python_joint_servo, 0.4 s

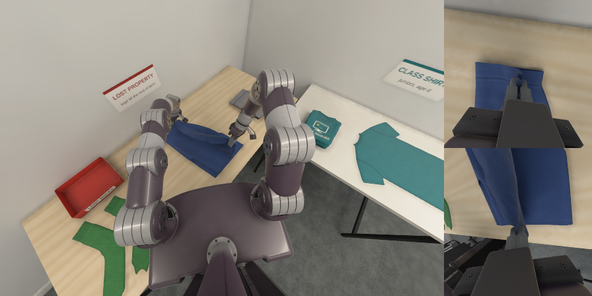R joints 5 35 33 89 33 43 -70, 407 -137 887, -20 39 -90, 56 -71 -43, 4. L joints -6 80 2 44 -23 45 58, 665 189 834, 22 26 -94, 61 -79 -7, 9. Torso joints 740. Base. Camera 8 -12 1597, 47 -9 -88, -18 -98 0
right.servo_j([0.088, 0.605, 0.569, 1.554, 0.568, 0.750, -1.227])
right.gripper.move(0.004)
left.servo_j([-0.102, 1.397, 0.037, 0.768, -0.405, 0.779, 1.021])
left.gripper.move(0.009)
torso.move(0.740)
base.move(0.000, 0.000, 0.000)

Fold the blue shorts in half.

right.servo_j([0.161, 0.777, 0.559, 1.403, 0.601, 0.802, -1.314])
right.gripper.move(0.000)
left.servo_j([-0.120, 1.446, 0.035, 0.725, -0.475, 0.790, 1.082])
left.gripper.move(0.004)
